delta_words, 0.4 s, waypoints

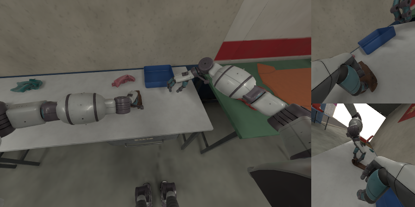R 139 564 527, -25 97 -1, -97 -25 1, 37, tips 22 29 153, 30 86 155, 6 87 154. L -151 647 464, 1 98 18, 0 18 -98, 6, tips 22 -42 153, 29 -68 155, 7 -68 154. Base. Head -6 54. Camera 1486, 0 81 58, 100 0 0

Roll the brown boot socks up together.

R right 0 open 1t500500500i500500500 L up 15 away 11 tipnear 14 ccw 2 close 5t504463484i500527488m500513493 B500500500 E501500
